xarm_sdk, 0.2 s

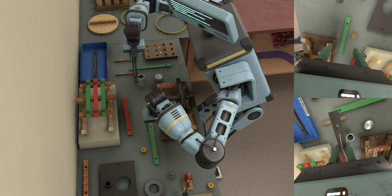R 465 -144 178, 3 0 -100, -100 1 -3, 21. L 403 303 170, -1 0 -100, 100 0 -1, 66. Base. Camera 523 1180 1459, -6 -63 -77, -99 11 -2
right.set_servo_cartesian([465.4, -144.3, 177.7, -178.5, 0.1, -90.7])
right.set_gripper_position(161)
left.set_servo_cartesian([403.3, 302.9, 169.6, -179.6, 0.1, 90.0])
left.set_gripper_position(512)
base.move(0.0, 0.0, 0.0)

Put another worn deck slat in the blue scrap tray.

right.set_servo_cartesian([511.5, -185.4, 176.4, -178.2, 0.0, -90.8])
right.set_gripper_position(0)
left.set_servo_cartesian([402.9, 302.8, 168.3, -179.4, 0.1, 90.0])
